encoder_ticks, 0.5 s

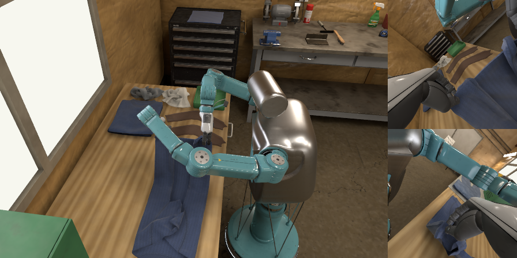R joints 114 18 -74 108 105 -68 5, 377 67 1061, 0 0 -100, 0 100 0, 0, tips 15 41 123, 21 56 125, 2 56 125. L joints 112 17 -74 54 115 -86 -49, 599 62 1061, 0 0 -100, 1 100 0, 0, tips 16 -42 123, 20 -58 125, 5 -56 124. Torso joints 210. Base. Camera 310 1083 1979, 10 -76 -64, -99 -13 1
3348,2251,1211,3280,3238,1275,2101,0,15,41,123,21,56,125,2,56,125,3320,2242,1202,2661,3357,1067,1491,0,16,-42,123,20,-58,125,5,-56,124,210,0,0,2048

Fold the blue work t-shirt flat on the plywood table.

3348,2246,1210,3276,3237,1275,2102,0,20,76,103,19,31,112,4,44,119,3318,2246,1203,2663,3358,1067,1490,0,20,-75,104,20,-34,113,5,-46,119,210,1,25,2048
